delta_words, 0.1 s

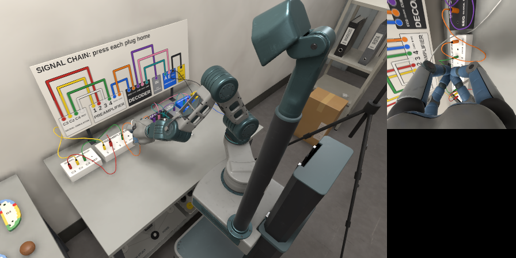R -220 793 782, -56 61 56, -23 53 -81, 2, tips 0 -13 155, 9 0 153, 0 8 153, -14 0 156. Base. Camera 965, 4 70 72, 100 -6 0

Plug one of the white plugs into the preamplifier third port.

R left 56 down 33 away 3 tipaway 6 ccw 1 tipleft 5 close 2t500524484i469500475m500470475r537500471 B500500500
